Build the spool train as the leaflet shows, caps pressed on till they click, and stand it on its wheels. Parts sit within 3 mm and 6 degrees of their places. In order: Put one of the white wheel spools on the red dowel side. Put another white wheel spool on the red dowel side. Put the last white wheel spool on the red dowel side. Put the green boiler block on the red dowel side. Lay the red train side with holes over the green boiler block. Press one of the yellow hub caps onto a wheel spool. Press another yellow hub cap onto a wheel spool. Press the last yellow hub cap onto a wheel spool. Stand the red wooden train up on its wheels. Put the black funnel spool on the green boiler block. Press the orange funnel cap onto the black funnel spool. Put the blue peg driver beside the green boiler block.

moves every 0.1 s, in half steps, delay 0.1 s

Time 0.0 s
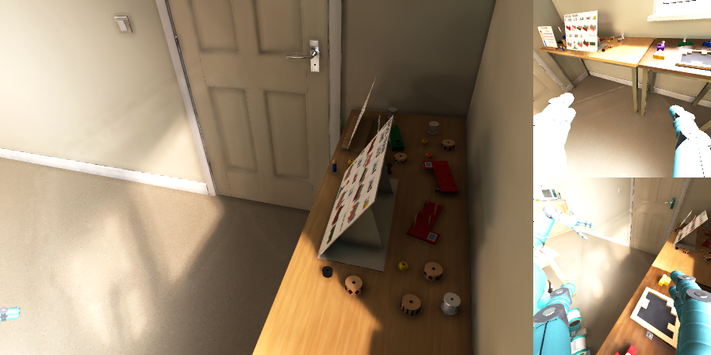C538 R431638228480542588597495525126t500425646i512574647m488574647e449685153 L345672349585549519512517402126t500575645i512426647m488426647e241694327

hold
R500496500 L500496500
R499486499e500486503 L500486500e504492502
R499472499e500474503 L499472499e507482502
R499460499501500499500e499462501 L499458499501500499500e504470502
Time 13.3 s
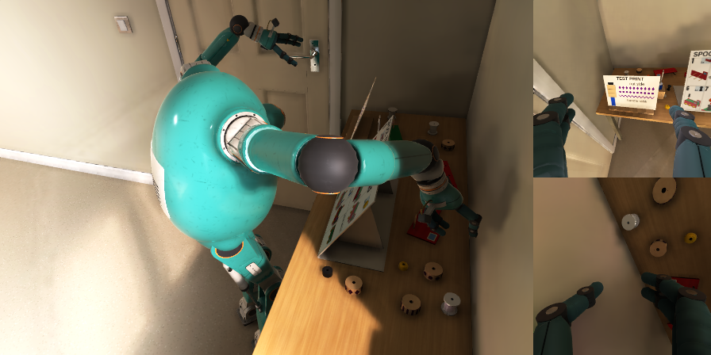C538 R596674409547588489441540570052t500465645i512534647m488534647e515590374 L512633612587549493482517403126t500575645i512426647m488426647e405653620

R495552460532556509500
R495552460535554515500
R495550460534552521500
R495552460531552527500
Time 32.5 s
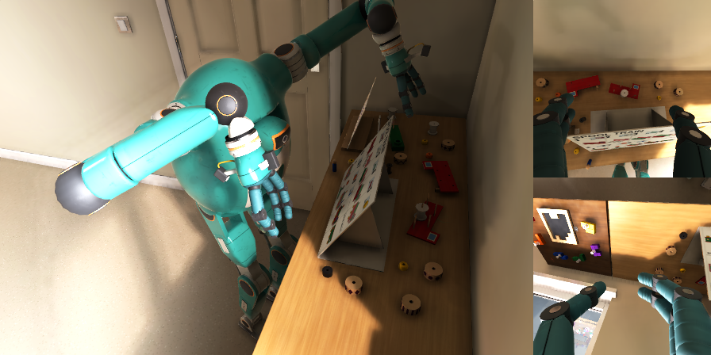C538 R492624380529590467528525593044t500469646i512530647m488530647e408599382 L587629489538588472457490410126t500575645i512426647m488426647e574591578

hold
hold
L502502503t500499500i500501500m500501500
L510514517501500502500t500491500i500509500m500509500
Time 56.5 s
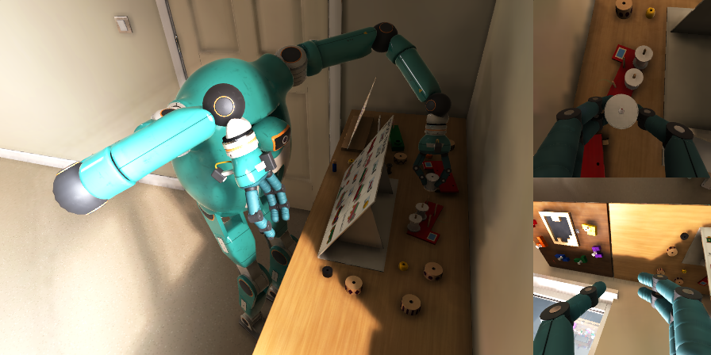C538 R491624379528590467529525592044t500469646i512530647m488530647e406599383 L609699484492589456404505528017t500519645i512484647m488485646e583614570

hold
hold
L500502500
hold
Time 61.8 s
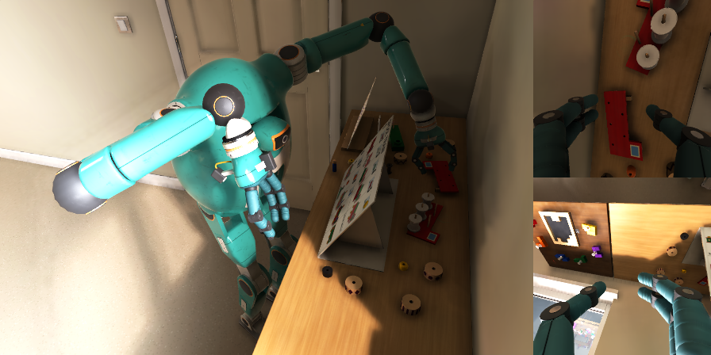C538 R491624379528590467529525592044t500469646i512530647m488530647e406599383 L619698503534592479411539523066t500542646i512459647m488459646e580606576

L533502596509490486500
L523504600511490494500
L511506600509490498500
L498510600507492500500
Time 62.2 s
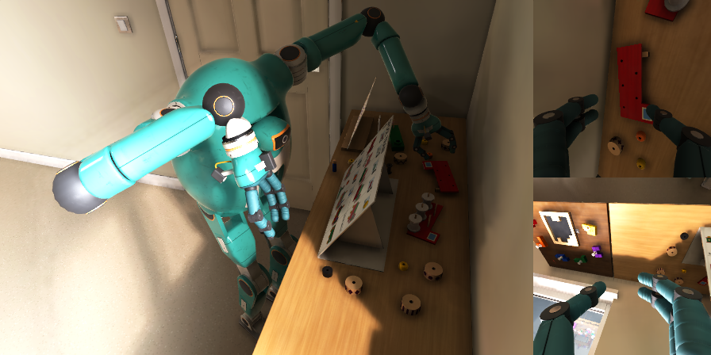C538 R491624379529590467529525592044t500469646i512530647m488530647e406599383 L626698524548587489415549519066t500542646i512459647m488459646e574604587

L488512600507492500500
L477514598510490503500
L469516594515488516500
L464516588522488529500
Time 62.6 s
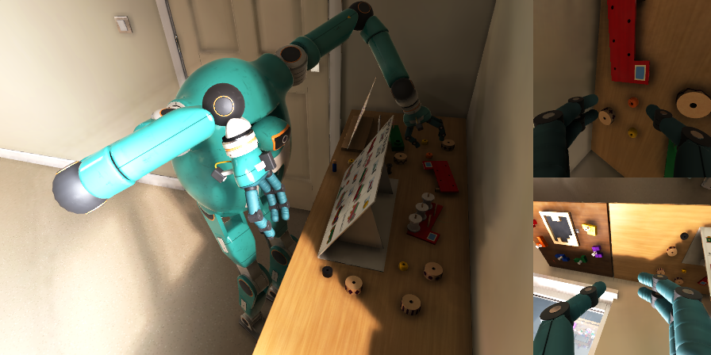C538 R491624379529590467529525592044t500469646i512530647m488530647e406599383 L624700546548588498414548516066t500542646i512459647m488459646e566602597

L462518582530486540500
L458520574537486545500
L458522567537488542500
L462524559533490533500
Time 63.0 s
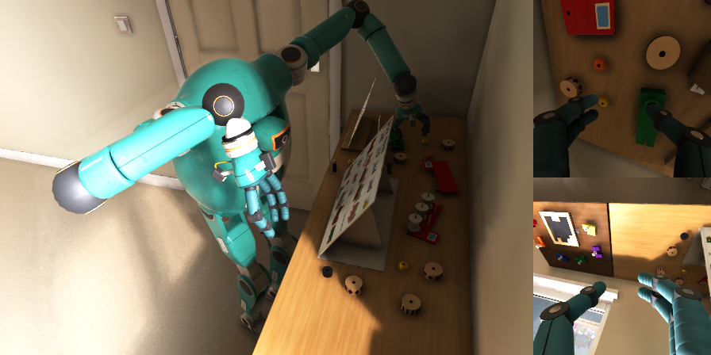C538 R491624379528590467529525592044t500469646i512530647m488530647e406599383 L615704565523595520403520514066t500542646i512459647m488459646e566601598

Re500500500 L469524546526492521500e520512477
L477524533516494511500e515510481
L488518517508498504500
L494512509
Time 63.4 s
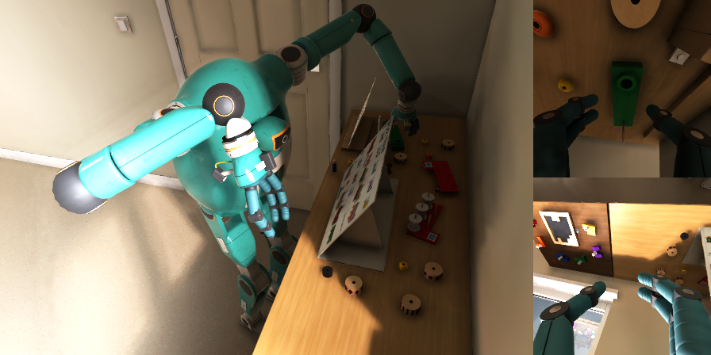C538 R491624379528590467529525592044t500469646i512530647m488530647e406599383 L607709575504592539400500509066t500542646i512459647m488459646e570604593

L498506504503500500500
hold
hold
hold
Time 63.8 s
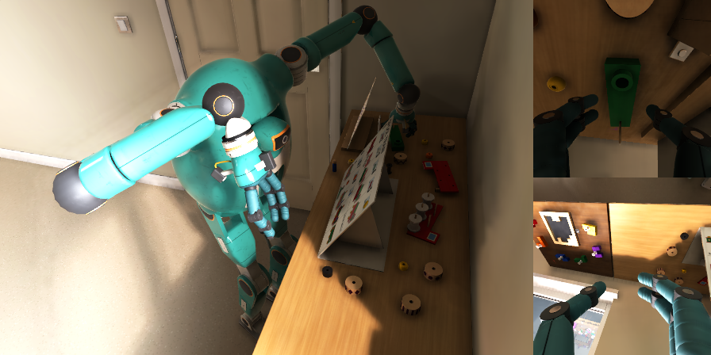C538 R491624379528590467529525592044t500469646i512530647m488530647e406599383 L606711577503591541400499509066t500542646i512459647m488459646e570605593

hold
L500518497499500498500t500495500i500505500m500505500
L500536497
L500544497t500495500m500505500
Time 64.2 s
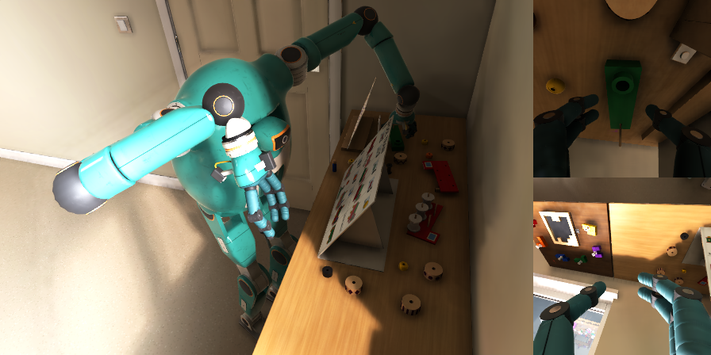C538 R491624379528590467529525592044t500469646i512530647m488530647e406599383 L607714576504591540400500509062t500540646i512461647m488461647e571605592

L500536497t500495500i500505500m500505500
L499522498t500495500i500505500m500505500
Lt500495500i500506500m500505500
L500502500t500495500i500506500m500505500
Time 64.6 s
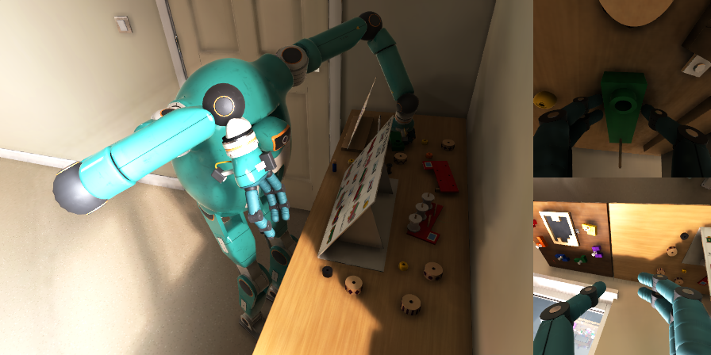C538 R491624379528590467529525592044t500469646i512530647m488530647e406599383 L607720576504591541400500509051t500534646i512466647m488467647e574609589

Lt500495500m500505500
Lt500495500i500506500m500505500
Lt500500499m500501500
Lt500501500i500506500
Lt500493498i500505499m500505499
Lt500481495i500512497m500513497
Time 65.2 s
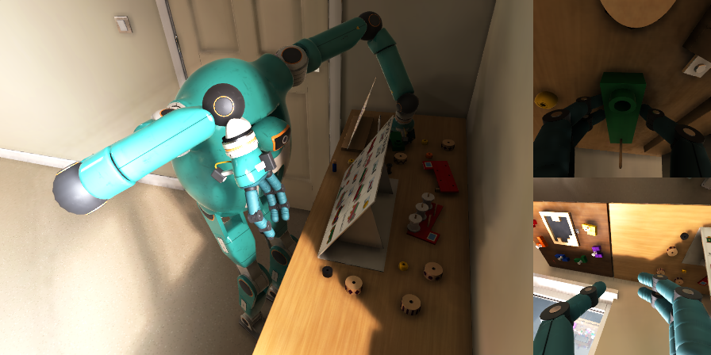C538 R491624379528590467529525592044t500469646i512530647m488530647e406599383 L607720576505591540400501509044t500532646i512470647m488470647e574609589

Lt500472490i500519494m500520494
Lt500472489i500521493m500522493
Li500522493
Rt500497500i500503500m500503500 L498496501t500474490
L499476498498498501500
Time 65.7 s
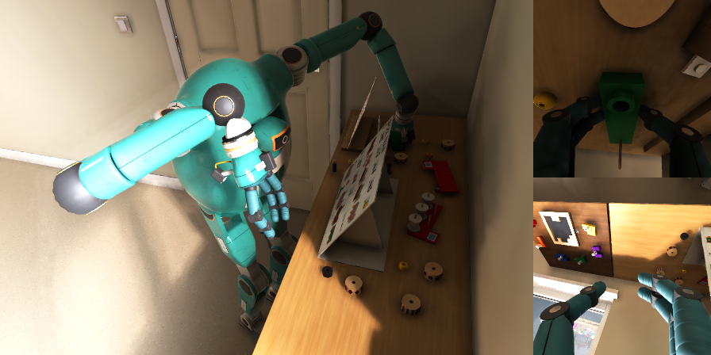C538 R491624379528590467529525592044t500469646i512530647m488530647e406599383 L607720576504591540400501509040t500528645i512470646m488471646e574609589

L503452490
L505436466493498500500
L508428441487494502500
L509428426485492504500
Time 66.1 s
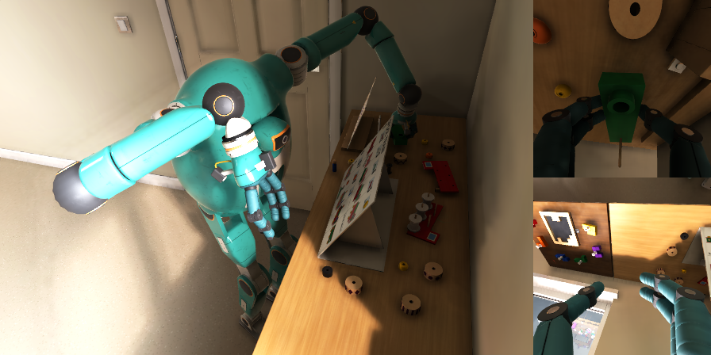C538 R491624380529590467529525592049t500466646i512532647m488532647e406599383 L607709571503593536400500507040t500528645i512471646m488471646e571605592

L508434421484492505500
L508436418484492505500
L508436418482490506500
L506438418479490506500
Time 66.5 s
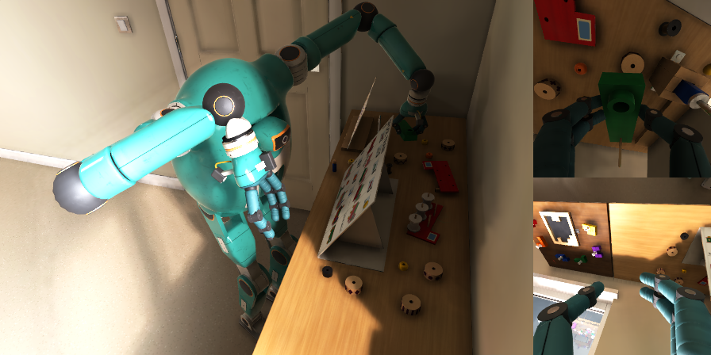C538 R491624379528590467529525592049t500466646i512532647m488532647e406599383 L609695553498597524400498501040t500528645i512471646m488471646e571602591

L503438415479490506500
L503440415480488507500e511486479
L502440416479488509500e510486477
L500440417476488508500e510488477
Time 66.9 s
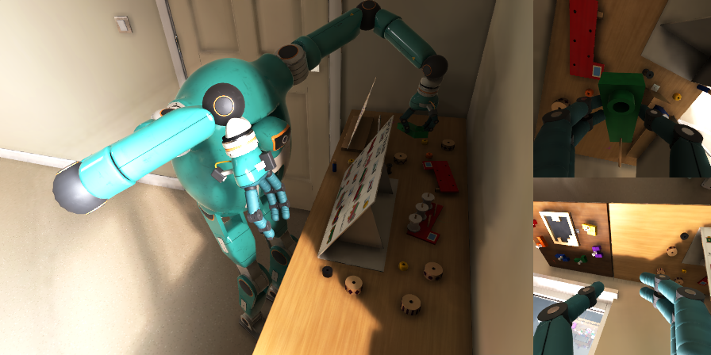C538 R491624379528590467529525592049t500466646i512532647m488532647e406599383 L609681535492599508401492494040t500528645i512471646m488471646e572600587

L497442417477488510500
L495440414477488510500
L493444418477488510500
L490444417477488510500
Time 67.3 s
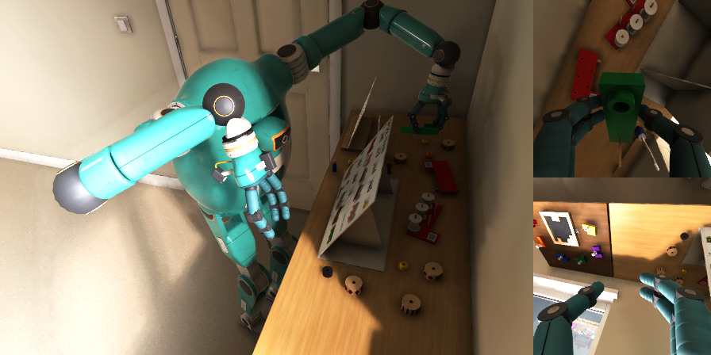C538 R491624379528590467529525592049t500466646i512532647m488532647e406599383 L608668516485598490402484487040t500528645i512471646m488471646e575598582

L487444417477488513500
L483442415475488514500
L480444417477488513500
L476444418477486513500
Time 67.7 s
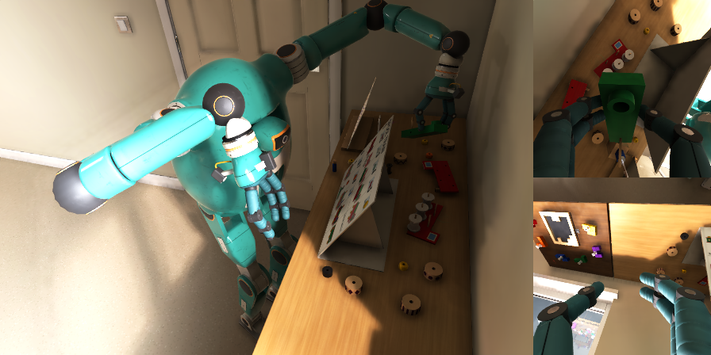C538 R491624379528590467529525592049t500466646i512532647m488532647e406599383 L605656497478593471406472482040t500528645i512471646m488471646e577597577

L473448418476488515500e505488476
L470448417476488515500e506492475
L468448419478488514500e506496478
L462452421478490514500e507500477
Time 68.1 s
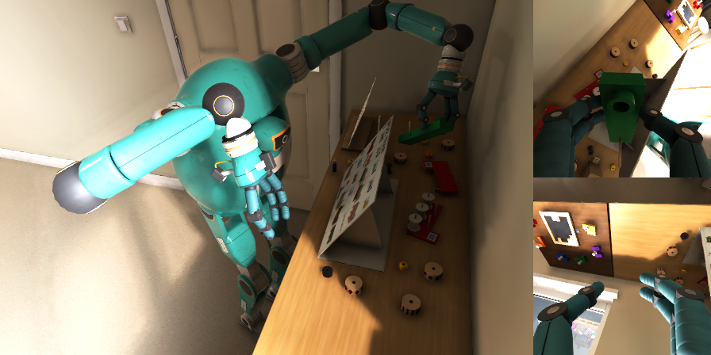C538 R491624379528590467529525592049t500466646i512532647m488532647e406599383 L599644479472584454411459480040t500528645i512471646m488471646e579595571

R502498503 L460450420478490514500e506496475
R518496517503498498500 L457452420479490516500e505494474
R537492535507496492500 L455454421479490516500
R557488555513494488500 L454456422479492516500
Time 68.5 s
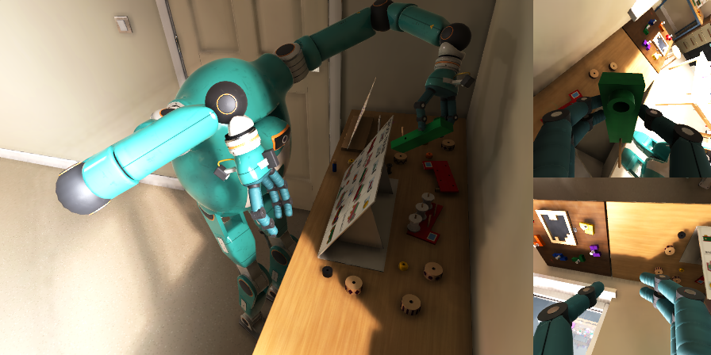C538 R493624382530590469529523593049t500466646i512532647m488532647e408599383 L590633461468572439418447481040t500528645i512471646m488471646e580594566

R571488567516492485500 L451460422481492515500
R576486570518490481500 L448462421481492515500
R576486570520488477500 L444464422484494515500e505498461
R576490570522488476500 L441472422485494514500e505498456
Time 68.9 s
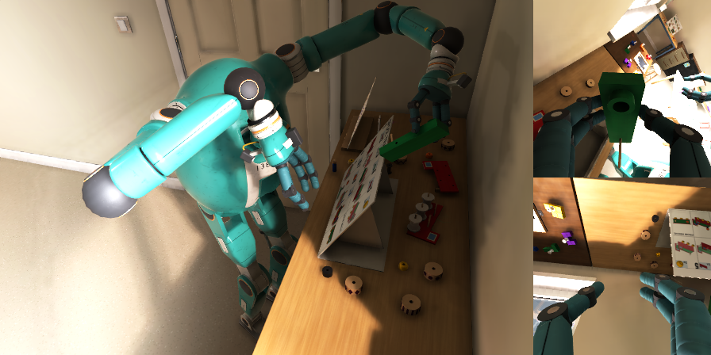C538 R509621397543589482524508597049t500466646i512532647m488532647e420600381 L579624443464559428425435484040t500528645i512471646m488471646e581594559

R576494570522488476500 L441478422484494512500e504498452
R579496571520488477500 L444494427486496511500e504504452
R581500567519490478500 L453516438488496511500e505512456
R579506561515492481500 L469530459492498509500
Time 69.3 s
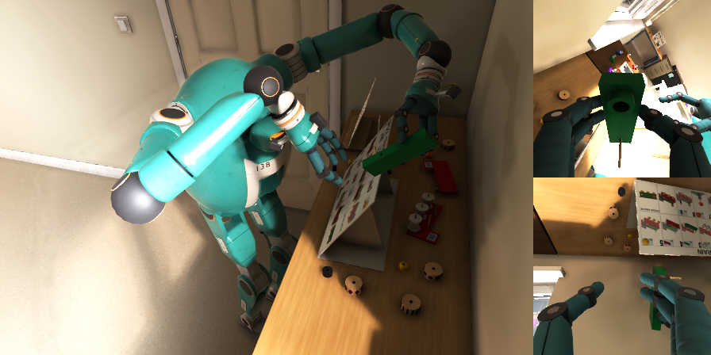C538 R526619412558581500516489598049t500466646i512532647m488532647e432604380 L566621426462548421432428489040t500528645i512471646m488471646e582594548

R571516551512494483500 L485534481494498505500
R554526532507496490500 L494522495
R536530515 L497508500498500501500
R519520505 L500500500
